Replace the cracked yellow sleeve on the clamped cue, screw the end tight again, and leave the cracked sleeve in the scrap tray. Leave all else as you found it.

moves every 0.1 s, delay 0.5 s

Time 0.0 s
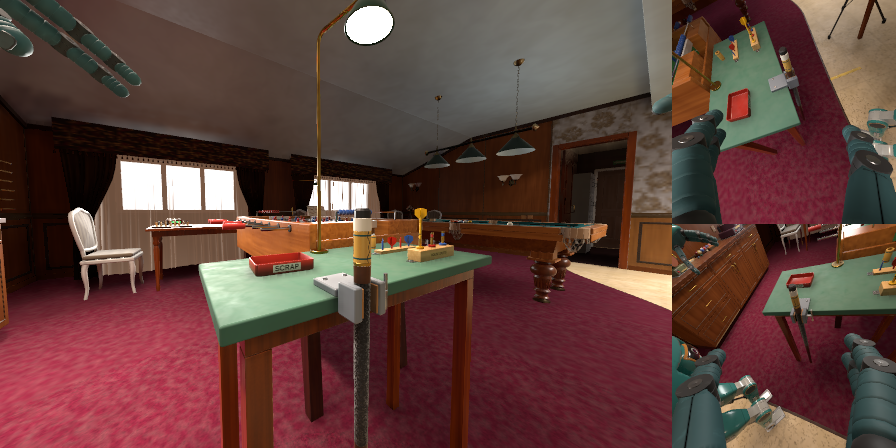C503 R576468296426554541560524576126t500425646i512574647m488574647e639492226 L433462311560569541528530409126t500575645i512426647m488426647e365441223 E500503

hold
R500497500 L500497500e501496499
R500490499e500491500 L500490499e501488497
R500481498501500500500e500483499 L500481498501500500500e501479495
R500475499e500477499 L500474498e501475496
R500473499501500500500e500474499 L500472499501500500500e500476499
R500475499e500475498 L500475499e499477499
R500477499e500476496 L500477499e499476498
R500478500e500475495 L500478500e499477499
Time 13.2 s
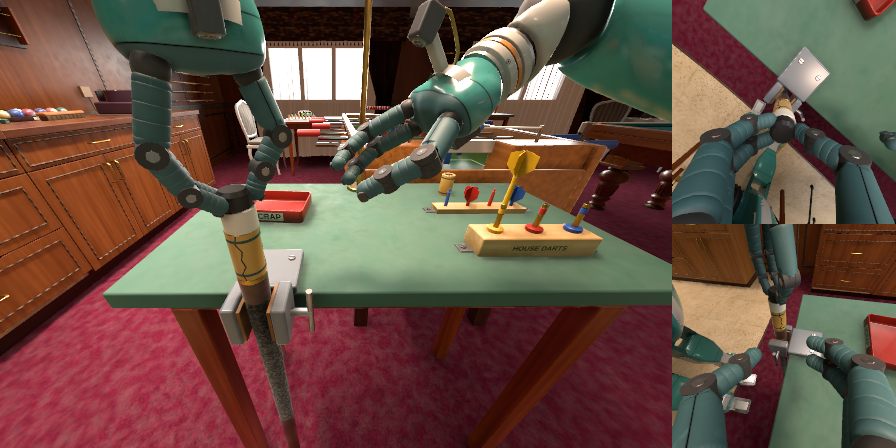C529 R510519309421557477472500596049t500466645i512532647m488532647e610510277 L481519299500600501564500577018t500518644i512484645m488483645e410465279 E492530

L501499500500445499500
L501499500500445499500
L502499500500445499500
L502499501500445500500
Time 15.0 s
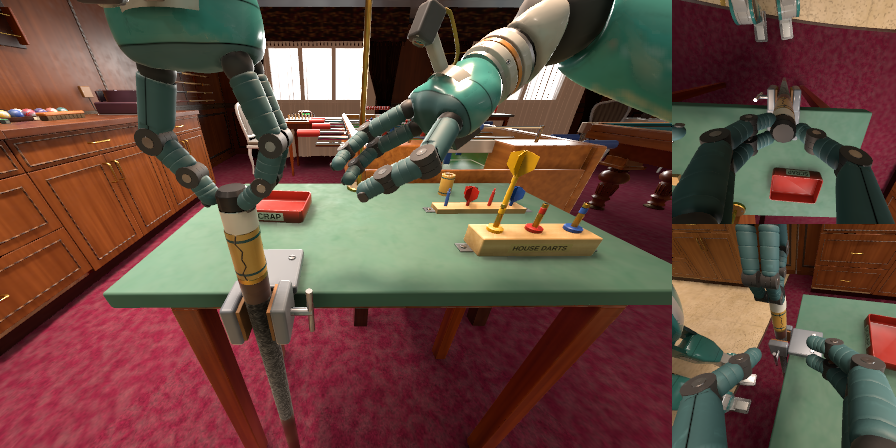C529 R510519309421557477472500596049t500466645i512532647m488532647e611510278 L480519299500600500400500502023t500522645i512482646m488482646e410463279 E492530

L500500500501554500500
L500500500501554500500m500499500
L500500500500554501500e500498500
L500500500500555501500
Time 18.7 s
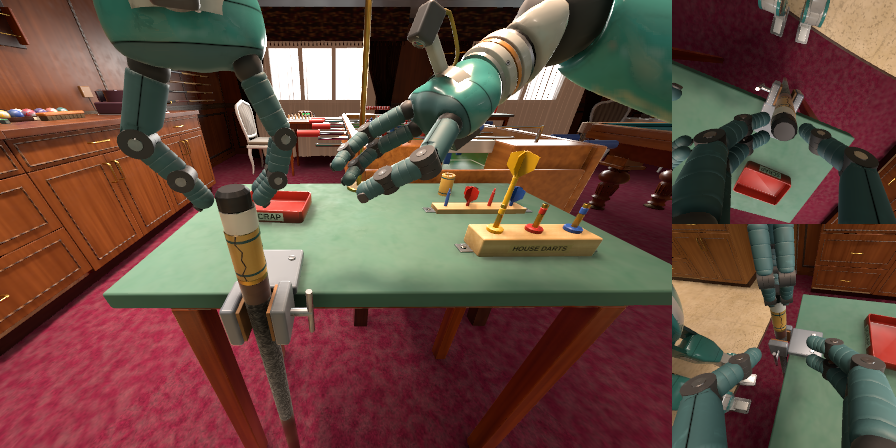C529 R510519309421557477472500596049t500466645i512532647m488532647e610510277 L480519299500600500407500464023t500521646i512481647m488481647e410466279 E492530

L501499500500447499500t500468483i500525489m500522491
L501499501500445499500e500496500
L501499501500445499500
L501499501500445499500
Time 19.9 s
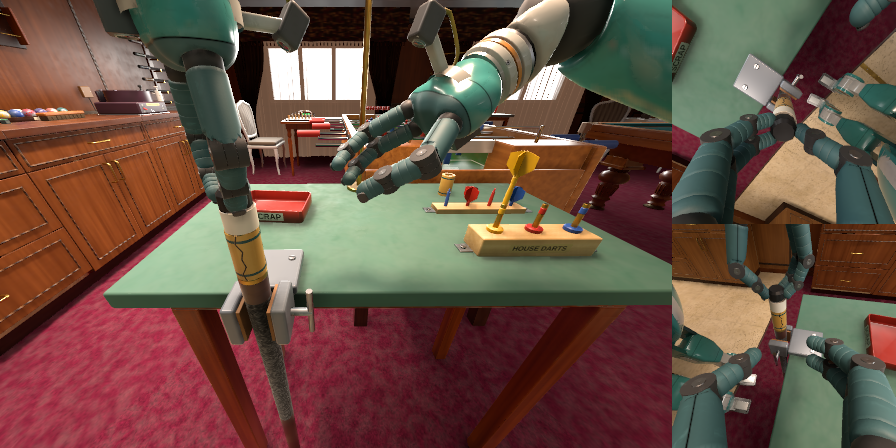C529 R510519309421557477472500596049t500466645i512532647m488532647e611510277 L480519299500600500576500435018t500519644i512483646m488485645e410466279 E492530

L499500502500446500500
L499500502500446500500
L499500502500445499500
L499500502500445499500e498496499
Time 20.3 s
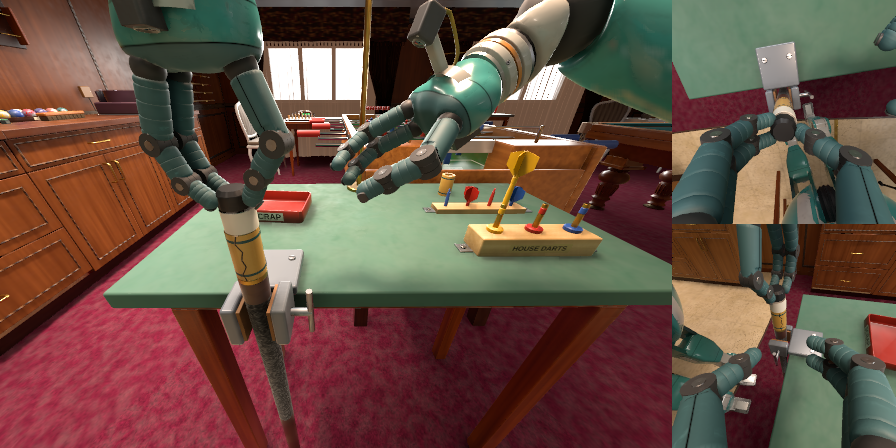C529 R510519309421557477472500596049t500466645i512532647m488532647e611510277 L481519299500600500599500511018t500519644i512483646m488485645e410465279 E492530

L499500502500445499500
L499500501500445500500
L499500501500445499500
L499500501500446499500
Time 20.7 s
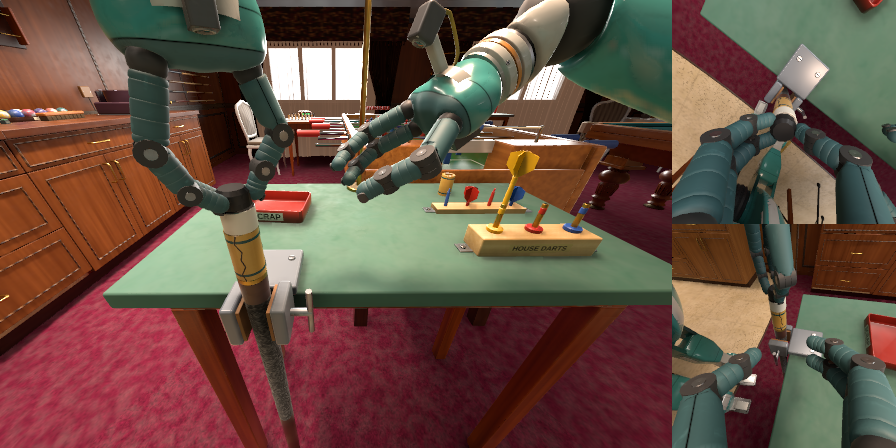C530 R508516308421557478472500596049t500466645i512532647m488532647e608508276 L479516298500600500568500573018t500519644i512483646m488485645e408462278 E492530

L499500500500446500500t500473487i500521491m500517493
L499500500500446500500t500478490i500518493m500514495
L499500500500446500500t500474488i500520492m500516494
L499500500500446499500t500475488
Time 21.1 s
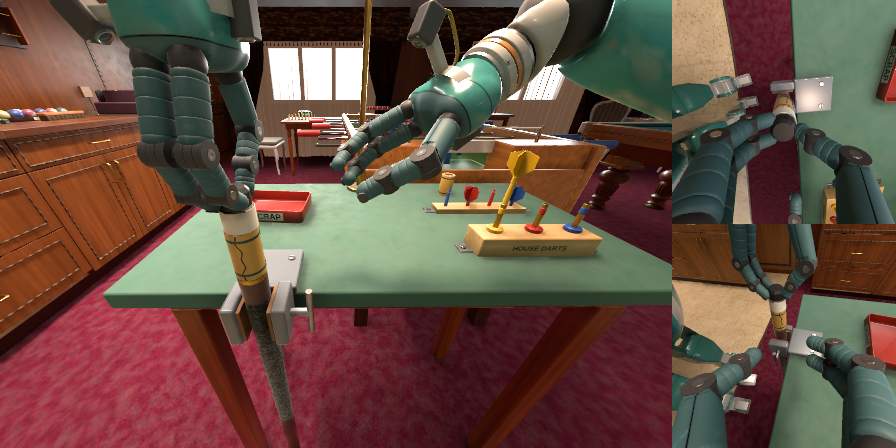C530 R508516308421557478472500596049t500466645i512532647m488532647e608508276 L479516298501600500483500598018t500519644i512483646m488485645e408461278 E492530

L500500500500446499500t500477489i500518493m500514494e499496500
L500500500500450500500
L500500500500469500500
L501501500500489500500
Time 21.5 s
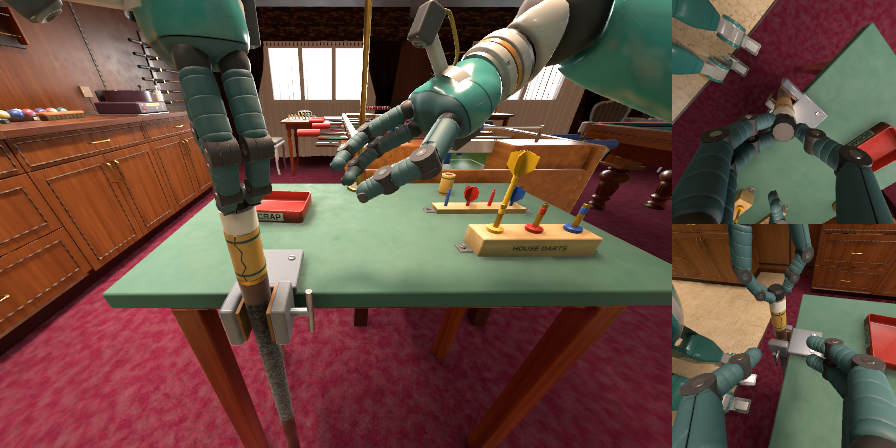C530 R508516308421557478472500596049t500466645i512532647m488532647e608508276 L478516298500600500416500555018t500519645i512483646m488485645e408461278 E492530

hold
Lt500476488i500519492m500515494
L501500500t500480491i500516494m500513495
Lt500493498i500506499m500504499
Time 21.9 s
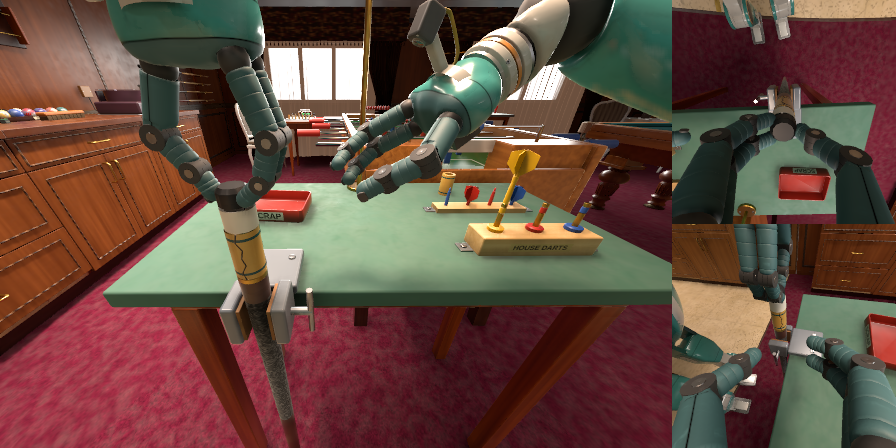C529 R510519309421557477472500596049t500466645i512532647m488532647e611510278 L480518300500600500400500501018t500519645i512483646m488485645e410462279 E492530

L501499500500501500500t500501500i500499500m500499500
Lt500502500i500498500m500498500
L500500500500503500500t500503500i500497500m500497500
L500500500500509500500t500503500i500496500m500496500
L500500500500517501500t500506500i500492500m500491501
L500500500500533501500
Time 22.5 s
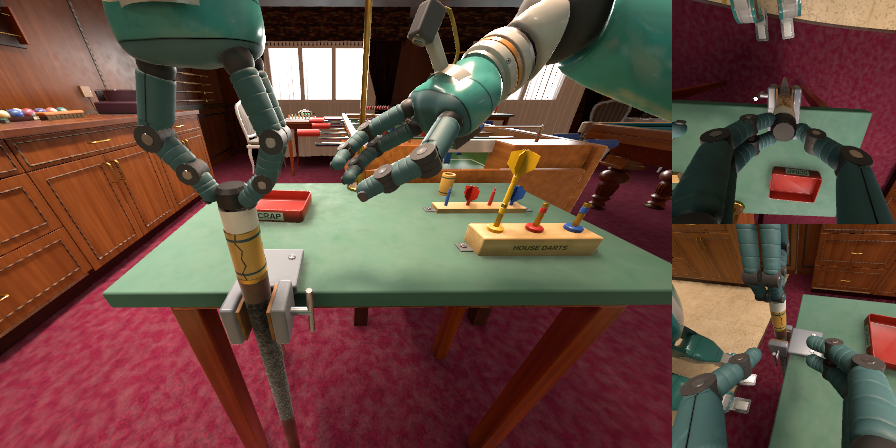C529 R510519309421557477472500596049t500466645i512532647m488532647e611510278 L481518299501600500400501500021t500521645i512482646m488484646e410462279 E492530

L500500500500547500500t500503500
L500500500501553500500m500496500
L499500500501554501500m500498500
L500500500500555501500
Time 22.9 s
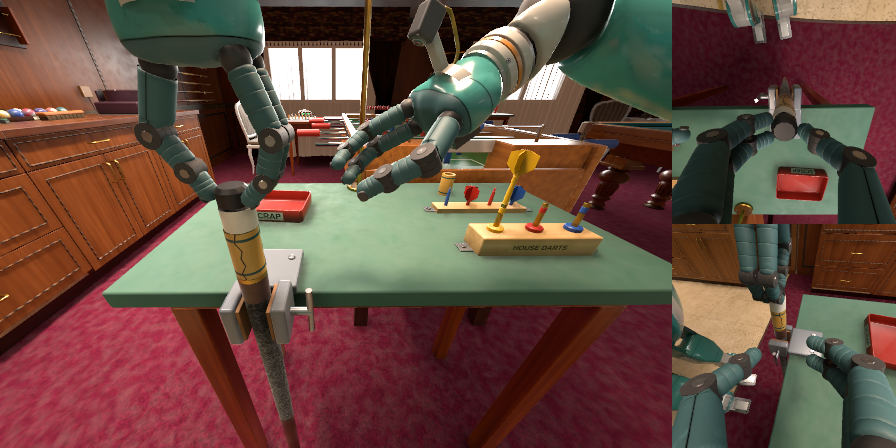C530 R508516308421557478472500596049t500466645i512532647m488532647e608507276 L479515298500600500401500514029t500525645i512478646m488480646e408460278 E492530

L501500500500555501500
L500500500500554500500
L499500500500554500500
L499500500501554501500
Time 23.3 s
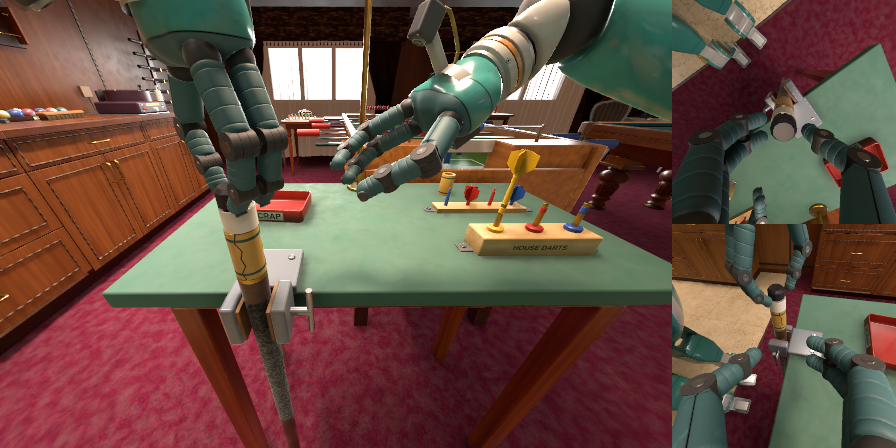C529 R510519309421557477472500596049t500466645i512532647m488532647e611510278 L480518299500600501437500578038t500528645i512473646m488474646e410463279 E492530

L500500500501555501500e500498500
L501500500500555501500
L500500500500554500500
L500500500500554500500
